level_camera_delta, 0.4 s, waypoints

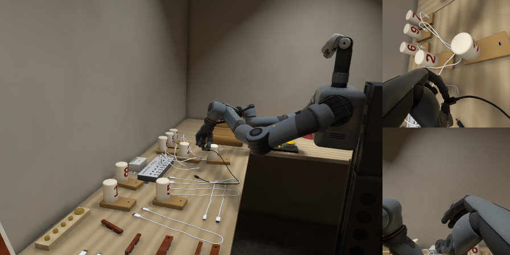R 159 347 1551, -60 37 -71, -75 -56 35, 34, tips 17 21 124, 26 72 125, 6 72 125, -13 40 67. L 82 495 1384, -4 88 -47, 52 -39 -76, 0, tips 17 -34 107, 25 -56 109, 6 -45 63, -13 -42 57. Base. Camera 607, 1 26 97, 100 -3 0

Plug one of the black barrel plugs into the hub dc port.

R500500499500500500501t500500500i500500500m500500500r500500500 L500486515525464533500t502491496i499509494m500500500r500501501 B500500499
